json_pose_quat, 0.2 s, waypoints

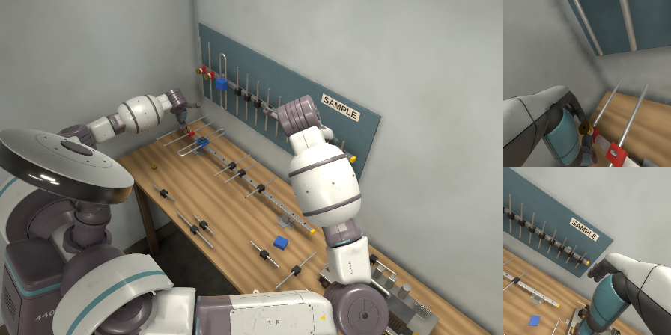R 687 -157 506, 0 0 -100, 100 0 0, 119, tips 21 -14 152, 30 130 154, 6 130 155. L 790 701 100, -1 0 -100, -49 -87 0, 16, tips 24 -33 134, 26 -84 135, 9 -54 93. Base. Camera 10 -599 1211, 51 52 -68, 74 -68 4
{"right": {"position": [0.687, -0.157, 0.506], "rotation": [0.001, 0.707, 0.708, -0.002], "gripper": 0.119, "thumb": [0.021, -0.014, 0.152], "index": [0.030, 0.130, 0.154], "middle": [0.006, 0.130, 0.155]}, "left": {"position": [0.790, 0.701, 0.100], "rotation": [0.001, -0.967, 0.255, 0.003], "gripper": 0.016, "thumb": [0.024, -0.033, 0.134], "index": [0.026, -0.084, 0.135], "middle": [0.009, -0.054, 0.093]}, "base": [0.000, 0.000, 0.000]}

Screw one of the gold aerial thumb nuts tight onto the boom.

{"right": {"position": [0.688, -0.157, 0.506]}, "left": {"position": [0.789, 0.701, 0.099], "thumb": [0.023, -0.033, 0.133], "index": [0.025, -0.083, 0.135]}}
